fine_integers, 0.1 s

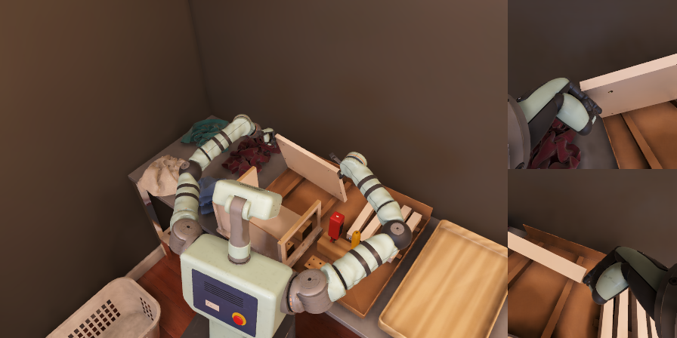R 655 -129 228, -3 48 -88, 92 -34 -21, 0, tips 18 37 68, 15 34 102, 5 36 63. L 727 202 228, -4 -47 -88, -100 7 1, 0, tips 18 -37 67, 15 -36 103, 5 -37 62. Base. Camera -439 -452 1373, 60 40 -69, 48 -87 -9
65549,-12882,22809,-22417,-14788,-3498,0,1769,3686,6752,1548,3417,10232,491,3648,6292,72705,20242,22784,18696,-20070,4599,0,1766,-3657,6750,1539,-3565,10294,509,-3675,6194,0,0,0

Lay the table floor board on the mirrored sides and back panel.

65968,-12831,23543,-22414,-14786,-3531,0,1816,3720,6706,1648,3117,10032,489,3652,6293,73180,20166,23510,18709,-20111,4607,0,1777,-3730,6707,1539,-3765,10394,507,-3683,6193,1,0,0
